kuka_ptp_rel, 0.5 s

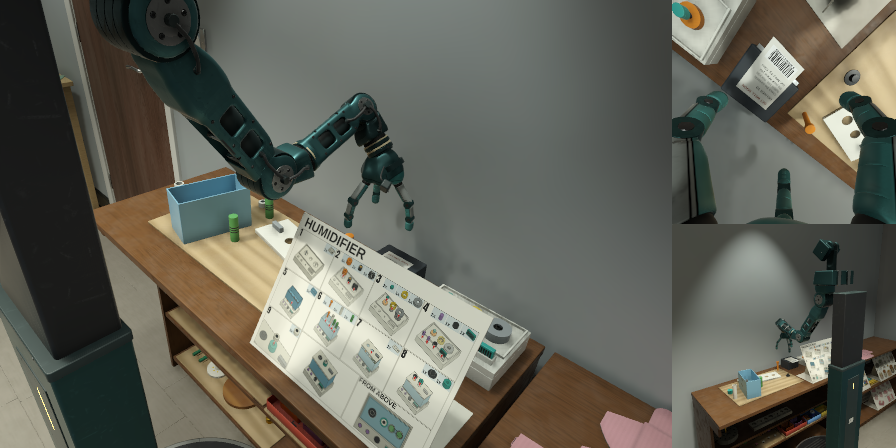R joints -1 28 82 -40 -98 -112, 546 -62 191, 0 0 -100, -21 98 0, 141, tips 0 -79 153, 68 39 153, -69 40 153. Torso joints 794. Base. Camera -241 -630 752, 64 56 -52, 68 -73 5

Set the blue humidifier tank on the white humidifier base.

PTP_REL {A1 -14.33, A2 -2.06, A3 2.13, A4 -4.82, A5 -5.34, A6 6.89}
GRIP(141.5)
